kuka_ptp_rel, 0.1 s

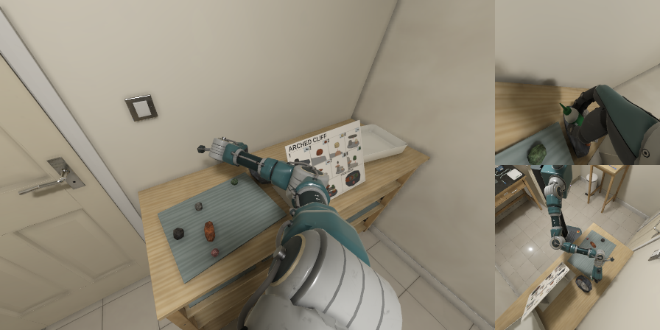R joints 23 60 -21 78 11 -84 74, 495 -621 106, -10 -27 -96, 29 -93 23, 25, tips 16 25 124, 24 65 126, 6 65 124, -10 43 56, -22 42 51. Torso joints 763. Base. Head -57 41. Camera 98 -77 672, 40 -63 -66, -84 -54 0

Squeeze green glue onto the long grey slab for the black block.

PTP_REL {A1 2.88, A2 -0.74, A3 -2.53, A4 -3.38, A5 -1.90, A6 -1.84, A7 -4.47}
GRIP(10.0)
